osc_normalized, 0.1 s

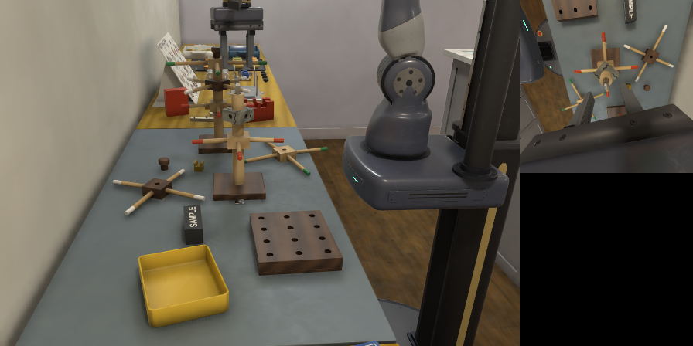R 436 -68 1127, 0 1 -100, 97 22 1, 47. Base. Camera 462 1009 1323, -7 -91 -40, -100 7 1

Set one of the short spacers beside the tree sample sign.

[-0.005, 0.000, -0.094, -0.008, -0.004, 0.006, 0.14, 0.000, 0.000, 0.000]
